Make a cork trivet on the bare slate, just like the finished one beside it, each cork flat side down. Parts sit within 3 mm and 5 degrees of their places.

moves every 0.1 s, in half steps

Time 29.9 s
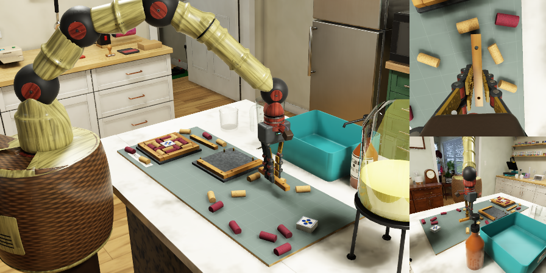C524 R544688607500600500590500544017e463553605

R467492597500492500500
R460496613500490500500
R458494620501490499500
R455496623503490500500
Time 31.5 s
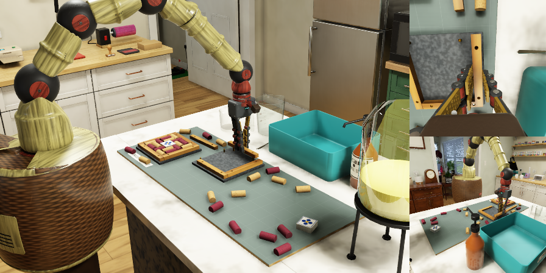C524 R525691667500600500582500558017e453550637

hold
hold
R499498499
R499502499
R499504499499498501500
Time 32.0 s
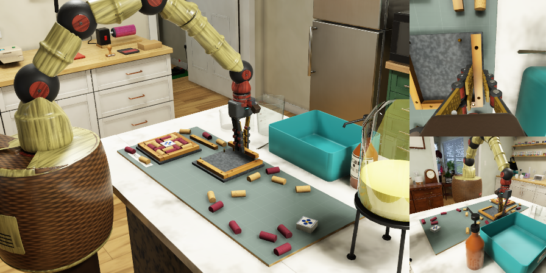C524 R525691667500600500582500558017e453551637

R497504497
R496506499500500500500
R496508499
R497506497
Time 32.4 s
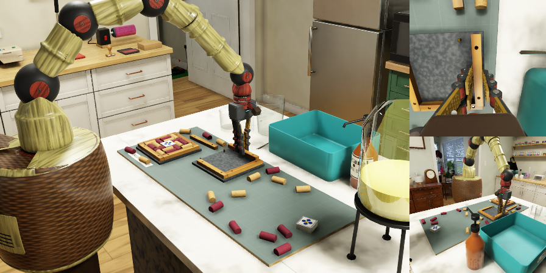C524 R525693667499600499581501558017e454552638

R499506499500500500515
R497504500
R497502500
hold
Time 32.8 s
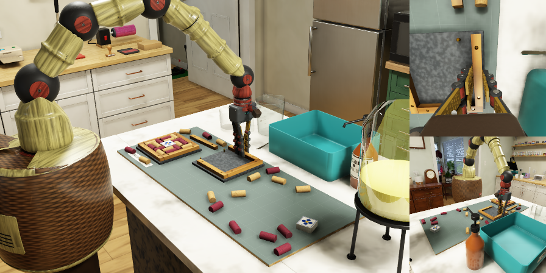C524 R525695667499600499581501558017e455554638

hold
hold
hold
hold
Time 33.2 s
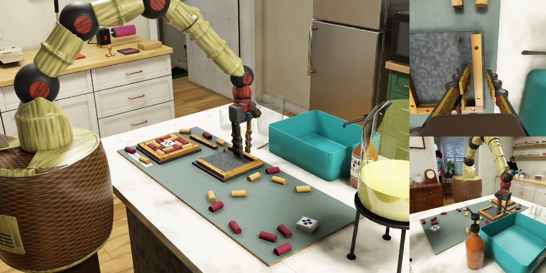C524 R525695667499600499581501558032e455554638

hold
R497488500
R496478501
R490466507
R479462515
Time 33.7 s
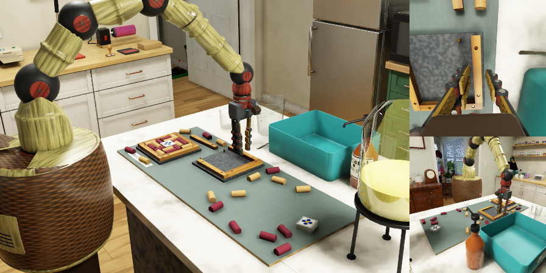C524 R525691668500600500581501558032e453551638

R459466535500498500500
R440476556
R419486577500498500500
R405494591500496500500
